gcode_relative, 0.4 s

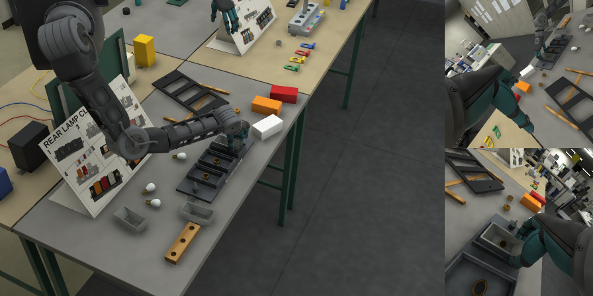R 494 -16 49, 0 1 -100, 49 87 1, 43, tips 15 15 125, 24 73 126, 6 73 126, -10 43 56. L 465 399 297, 0 0 -100, -53 85 0, 96, tips 15 12 123, 21 -106 124, 4 -106 125, -13 -107 122. Base. Camera 381 -1402 1280, 3 74 -67, 100 -5 0

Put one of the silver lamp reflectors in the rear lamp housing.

T1 G91 G1 X0.0 Y0.2 Z2.6 A0.0 B0.0 C0.0 S47.1
T1 M100 (thumb) -0.8 -25.3 3.9
T1 M100 (index) 0.9 14.1 2.0
T1 M100 (middle) 0.4 15.1 3.2
